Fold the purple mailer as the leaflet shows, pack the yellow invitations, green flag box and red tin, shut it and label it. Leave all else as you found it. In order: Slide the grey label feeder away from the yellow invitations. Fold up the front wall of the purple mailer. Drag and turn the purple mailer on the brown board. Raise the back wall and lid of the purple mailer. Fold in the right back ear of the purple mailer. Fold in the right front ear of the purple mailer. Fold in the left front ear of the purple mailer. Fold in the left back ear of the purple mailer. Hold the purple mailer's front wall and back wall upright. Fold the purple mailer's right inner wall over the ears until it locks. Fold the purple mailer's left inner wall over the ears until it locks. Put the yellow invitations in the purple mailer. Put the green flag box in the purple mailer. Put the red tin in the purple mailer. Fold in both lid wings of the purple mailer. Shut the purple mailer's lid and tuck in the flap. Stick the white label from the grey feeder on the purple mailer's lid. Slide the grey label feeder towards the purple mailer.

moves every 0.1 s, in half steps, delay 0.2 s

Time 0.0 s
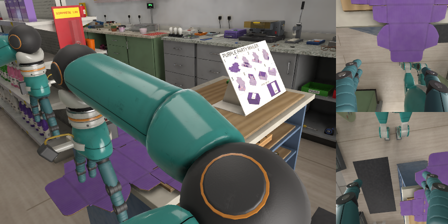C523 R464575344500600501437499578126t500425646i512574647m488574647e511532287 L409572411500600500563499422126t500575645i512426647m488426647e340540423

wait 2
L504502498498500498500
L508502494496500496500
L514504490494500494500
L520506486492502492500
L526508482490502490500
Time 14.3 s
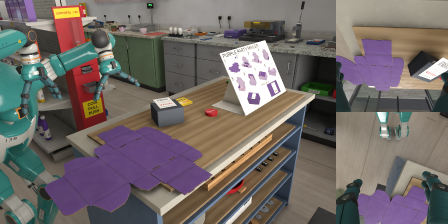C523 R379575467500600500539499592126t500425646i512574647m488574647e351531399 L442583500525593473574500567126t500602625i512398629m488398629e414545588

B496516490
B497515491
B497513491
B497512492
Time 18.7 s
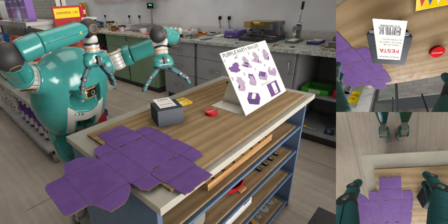C523 R422575505500600500572500569126t500425646i512574647m488574647e369531453 L493583511512593465594500533126t500602625i512398629m488398629e500545603

hold
hold
hold
L492528502t500498501i500502501m500502501
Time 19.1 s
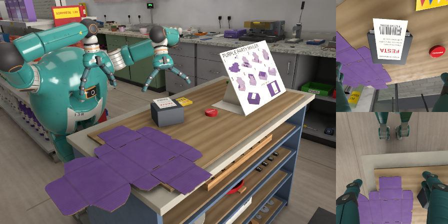C523 R422575504501600500572499570126t500425646i512574647m488574647e369531453 L492583511513593465594500533126t500602625i512398629m488398629e500545603

L486554504t500490509i500511507m500511507
L488560504500502500500t500488510i500513508m500513508
L492552502t500488510i500513508m500513508
L494548500t500488509i500511507m500511507
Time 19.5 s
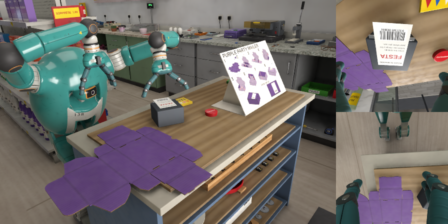C523 R422575504501600500572499570126t500425646i512574647m488574647e369531453 L490592511512593465595500532126t500595632i512406634m488406634e501548604

L498542500t500489508i500512508m500512508
L500534500t500489507i500511507m500511507
L500524500t500488506i500511506m500511506
L500512500t500490504i500511504m500511504
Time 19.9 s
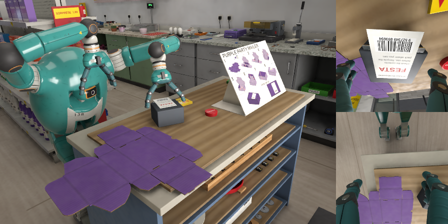C523 R422575504501600500572499570126t500425646i512574647m488574647e369531453 L490601511512593465595500532126t500582642i512419643m488419643e502552604

Lt500492502i500511502m500511502
Lt500495501i500511501m500511501
L500500500t500496500i500513500m500513500
Lt500495500i500505500m500505500
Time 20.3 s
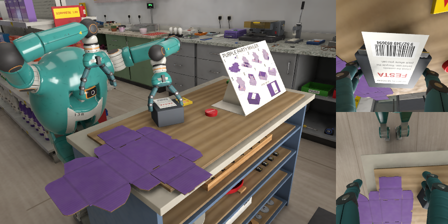C523 R422575504501600500572499570126t500425646i512574647m488574647e369531453 L490603511512593465595500532123t500572645i512431647m488431647e502552604

Lt500491500i500499500m500499500
Lt500489503i500509502m500509502
Lt500478505i500520503m500520503
Lt500469505i500531503m500531503
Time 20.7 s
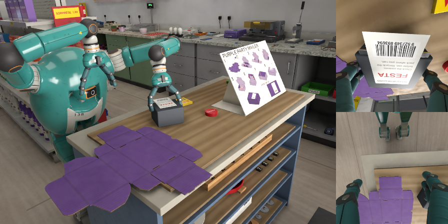C523 R422575504501600500572499570126t500425646i512574647m488574647e369531453 L490603511512593465595500532117t500568645i512434646m488434646e502552604

Li500529503m500529503
Lt500467503i500530502m500530502
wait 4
L500498500
L502496500
L508494494
L516492488
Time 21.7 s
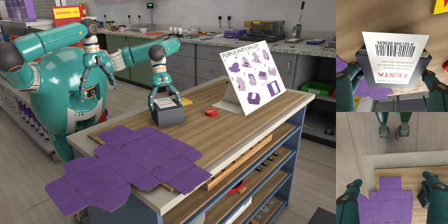C523 R422575504501600500572499570126t500425646i512574647m488574647e369531453 L490603512512593465595500532114t500567646i512436647m488436647e502552604

L530492478498498500500e500496488
L544492468498496500500e500496480
L554496464498496498500
L562502464498496498500
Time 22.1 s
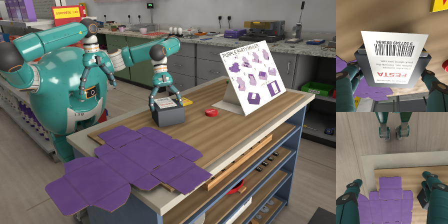C523 R421575505501600500572499570126t500425646i512574647m488574647e369531453 L492602510512593466595500533114t500565646i512434646m488434646e502552601

L560500464
L548492466496498500500t500469502i500531503m500531503
L546492466
L548492466498496500500
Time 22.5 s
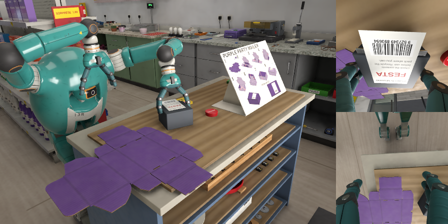C523 R422575505501600500572499570126t500425646i512574647m488574647e369531453 L501603503513593466594500534114t500564647i512433646m488433646e502553596

L548494466
L548494466
L550494466496498500500
L550494466496496500500e496500466
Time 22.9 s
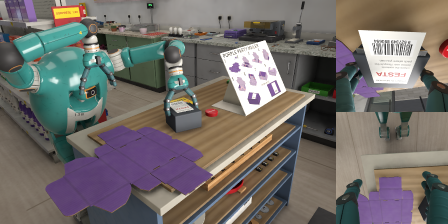C523 R422575505501600500572499570126t500425646i512574647m488574647e369531453 L508603497513593466593500536114t500564647i512433645m488433646e502555591

L548494466e494496464
L548494466498498500500
L548494466498498500500
L550494466498496500500
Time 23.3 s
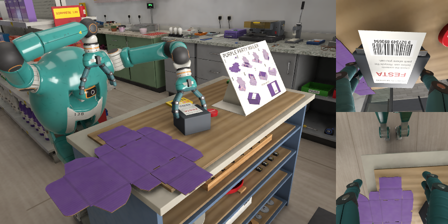C523 R421575505501600500572499570126t500425646i512574647m488574647e369531453 L518603490514593466593500537114t500564647i512433645m488433646e501555582

L550494468
L546494470
L536496476498498498500
L526498482t500476502i500523503m500524503
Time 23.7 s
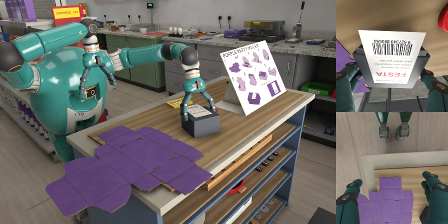C523 R421575505501600500572499570126t500425646i512574647m488574647e369531453 L526603484514593467592500539114t500564647i512433645m488433646e499557574

L518500490t500492502i500508502m500508502
L514502492t500501500i500499500m500499500
Lt500503500i500498500m500498500
L508502496t500504500i500498501m500498501
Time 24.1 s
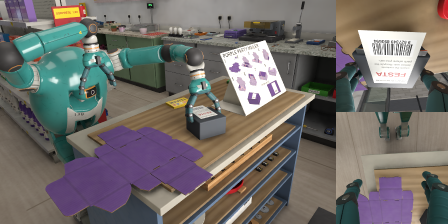C523 R421575505501600500572499570126t500425646i512574647m488574647e369531453 L529603481515593466592500539116t500564647i512431645m488432645e498557571

Lt500505500i500498501m500498501
Lt500511498i500491499m500491499
Lt500513495i500489496m500488496
Lt500511495i500490496m500492496
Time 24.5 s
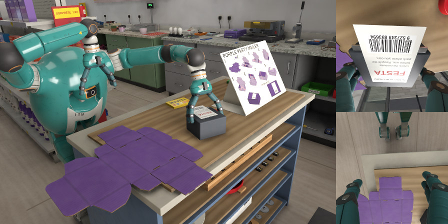C523 R422575504501600500572499570126t500425646i512574647m488574647e369531453 L530603480515593466592500539124t500568647i512427645m488428645e498558571

Li500497498m500498498
Li500501500
L500496500i500503501
L500488500
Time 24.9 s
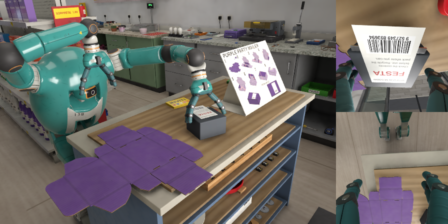C523 R422575504501600500572499570126t500425646i512574647m488574647e369531453 L531603481515593466592500540126t500581642i512417641m488419642e498558571

L500468500
L498450500
L498438500
L500436500
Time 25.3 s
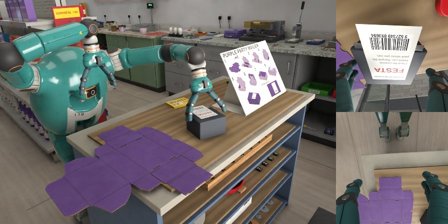C523 R422575504501600500572499570126t500425646i512574647m488574647e369531453 L531598481515593466592500540126t500582641i512419642m488419642e497555570

L500458500
hold
hold
hold
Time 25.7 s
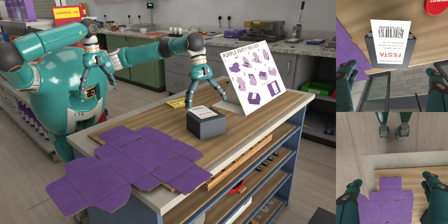C523 R422575504501600500572499570126t500425646i512574647m488574647e369531453 L530588481515593466592500540126t500582641i512419642m488419642e496551568

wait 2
Lt500499501i500501501m500501501
Lt500497502i500504502m500503502
Lt500495503i500506503m500506503
Lt500494504i500506504m500506504
hold
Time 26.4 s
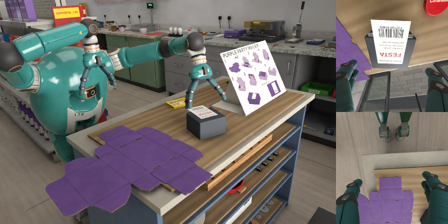C523 R422575504501600500572499570126t500425646i512574647m488574647e369531453 L530588481515593466592500540126t500580643i512422644m488421644e496551568

hold
Lt500499500
Li500501500m500501500
R504502494502504500500t500504500i500496500m500496500 L494500496502500500500t500496500i500505500m500505500
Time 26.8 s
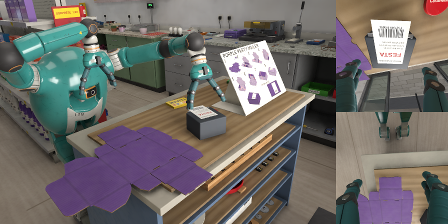C523 R422575504501600500572499570126t500425646i512574647m488574647e369531453 L530588481515593466592500540126t500575646i512425647m488425647e496551568

R520518464510520500500t500512500i500488500m500488500 L460500474518502490500t500488500i500512500m500512500e476482456
R536534432520538500500 L422500455534504482500i500511500m500511500e449470418
R541542414526546500500t500510499i500489499m500489499 L400498453538500482500t500490499i500511499m500511499e439474410
R543542414526548500500t500507499i500490499m500490499 L396500469532492488500t500493499i500510499m500511499e443482426
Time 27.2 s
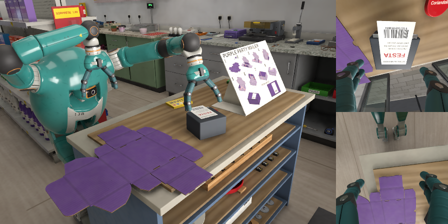C523 R426579497501600508581495558111t500435646i512564647m488564647e366536449 L522588476521595477592489537113t500566646i512436647m488436647e490548560

R545540418524548500500t500506500i500489500m500489500 L400510485520484502500t500494500i500511500m500511500e460492450
R545542420522548500500t500506500i500488500m500488500 L404530495510476516500t500494500i500512500m500512500e478506468
R545542418524548500500t500506500i500487500m500487500 L418554499502470530500t500494500i500513499m500513498
R545542418524548500500t500507500i500488500m500488500 L434574500494466538500t500493500i500512495m500512494
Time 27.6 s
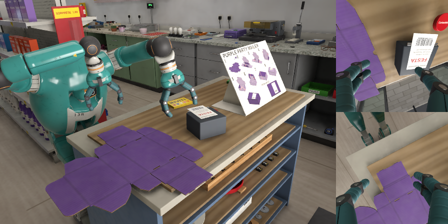C523 R434586481506597524595487528094t500442645i512553646m488553646e362544445 L503590472524597495588480542095t500559646i512446647m488447646e482546549

R545542418524548500500t500508500i500488500m500488500 L454590502488466544500t500492500i500512489m500513488
R545542420524546500500t500509500i500488500m500488500e502534494 L470592502486468542500t500491500i500513485m500512486
R543542420524546500500t500509500i500488500m500488500e508532496 L486558500492480528500t500491497i500511489m500510490
R543542418522548500500t500509500i500488500m500488500e512532500 L496518500496494510500t500491493i500503494m500503495
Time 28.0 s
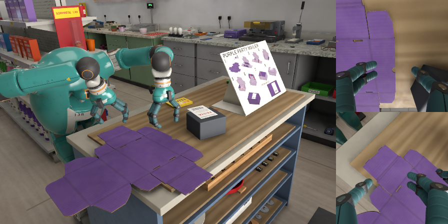C523 R444596463517591538598486490072t500450646i512539647m488539647e360553442 L489607473497600494577506563070t500550646i512463640m488463639e485555550

R541542418524548500500t500509500i500488500m500488500 L498502500t500490489i500502498m500503498
R541538426522544500500t500512500i500488500m500488500 Lt500488486i500501499
R526528454514528500500t500512500i500489500m500489500 Lt500490493i500503499m500503499
Rt500512500i500495500m500495500 Lt500493502i500507498m500507498
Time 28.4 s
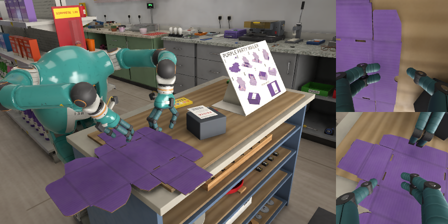C523 R454604445531583546589492454047t500461646i512525647m488525647e364560442 L488611473490599490573514567051t500538638i512470631m488470631e488559552

R500498498t500512500i500495500m500495500 Lt500504503i500501500m500500501
R498498500498500500500t500512500 L500498500t500501497m500499501
R500500500t500503499i500496499m500496499 Lt500500494i500497501m500497501
Rt500510496i500490497m500490497 Lt500500497i500499500m500500499
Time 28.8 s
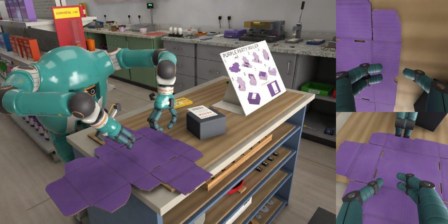C523 R456606441535581546584493447022t500477646i512517647m488517647e366563442 L488611473490599490573514567043t500533634i512473630m488473631e488560552

R500502500t500502500i500499500m500499500 Lt500495498i500505498m500505498
R502516496t500510497i500495498m500495498 L500508498t500501500i500501500m500500499
R504528492t500498502i500505502m500505502 L500516498t500497498i500503499m500503499
R502522494t500501500i500501500m500501500 L500520498t500500499i500497501m500497501
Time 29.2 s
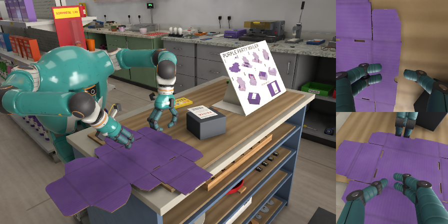C523 R456608441535581546584493447011t500483644i512512645m488512645e367564442 L488612472490599490573514567038t500530630i512475629m488475629e488560552

R500508498t500498502i500504501m500504501 L500518498i500497501m500497501
L500518498
Ri500502501m500502501 L500518498
hold
